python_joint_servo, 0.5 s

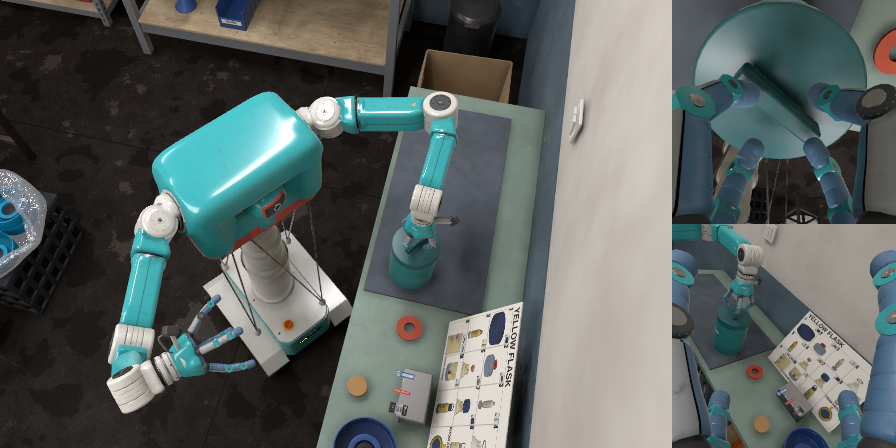R joints 71 56 2 71 -51 91 -99, 485 -288 1337, 9 99 -10, 90 -12 -41, 126, tips 0 -73 123, 72 0 123, 0 72 123, -72 0 123. L joints 82 70 -66 108 -81 93 62, 446 281 984, 0 0 -100, 99 10 0, 46, tips 0 29 123, 30 0 123, 0 -30 123, -29 0 123. Torso joints 403. Base. Camera 930 -341 2495, -39 28 -88, 62 79 -2
right.servo_j([1.235, 0.979, 0.043, 1.237, -0.896, 1.588, -1.733])
right.gripper.move(0.126)
right.move_thumb(0.000, -0.073, 0.123)
right.move_index(0.072, 0.000, 0.123)
right.move_middle(0.000, 0.072, 0.123)
right.move_ring(-0.072, 0.000, 0.123)
left.servo_j([1.429, 1.218, -1.149, 1.879, -1.415, 1.619, 1.079])
left.gripper.move(0.046)
left.move_thumb(0.000, 0.029, 0.123)
left.move_index(0.030, 0.000, 0.123)
left.move_middle(0.000, -0.030, 0.123)
left.move_ring(-0.029, 0.000, 0.123)
torso.move(0.403)
base.move(0.000, 0.000, 0.000)

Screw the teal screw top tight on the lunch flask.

left.servo_j([1.424, 1.225, -1.176, 1.887, -1.427, 1.588, 1.837])
left.move_thumb(0.000, 0.030, 0.122)
left.move_ring(-0.030, 0.000, 0.123)
